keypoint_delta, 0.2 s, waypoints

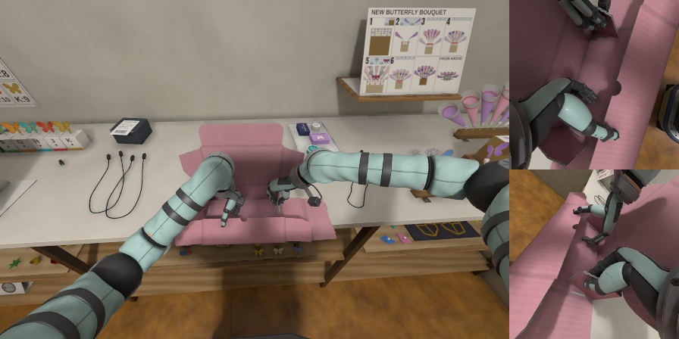R 73 498 363, 0 100 0, -95 0 31, 0, tips 13 32 104, 18 41 105, 7 42 104. L -71 523 326, -20 90 -39, -40 -44 -80, 61, tips 17 4 104, 18 -68 105, 3 -70 105. Base. Camera 1369, 1 70 71, 100 -1 0

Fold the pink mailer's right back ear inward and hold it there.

R499506500500500498500500498t505530483i497479488m497492496 L499508500504504511492492485t496491501i500498500m500498500 B500500500
